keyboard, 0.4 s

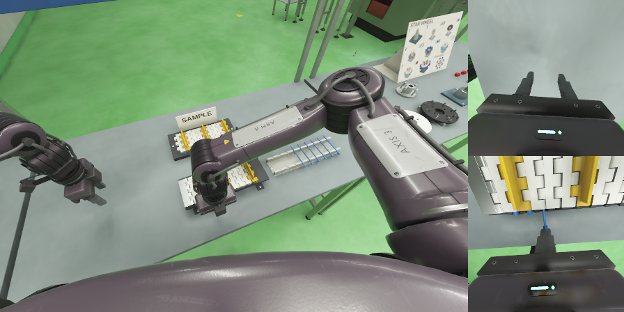R -51 611 200, 1 100 -1, 93 0 38, 0. L -422 554 234, 0 100 0, -40 0 92, 50. Base. Camera 666, 0 82 57, 100 0 0

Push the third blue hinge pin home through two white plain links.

R> a12 w31
